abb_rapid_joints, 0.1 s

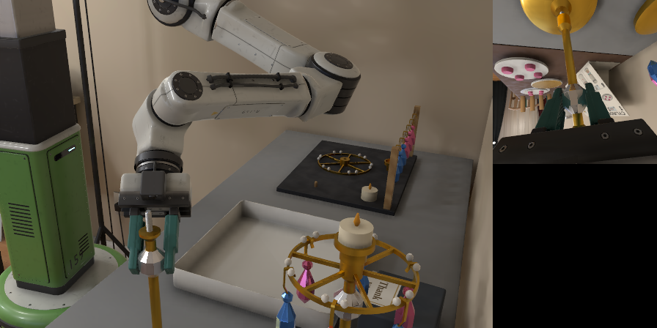R joints 11 69 94 119 -26 -70 -62, 494 -519 989, 24 -73 -64, 95 30 0, 34. Torso joints 484. Base. Camera 759 -1019 1367, -24 89 -39, 96 27 1
MoveAbsJ [11.3,69.0,93.6,118.7,-26.1,-70.4,-62.4], vmax, fine, tool0;
g_MoveTo 34.3;
Set_torso [483.8];
Set_base [0.0,0.0,0.0];

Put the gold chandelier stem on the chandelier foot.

MoveAbsJ [11.7,68.8,93.6,118.5,-25.8,-70.4,-62.4], vmax, fine, tool0;
g_MoveTo 28.6;
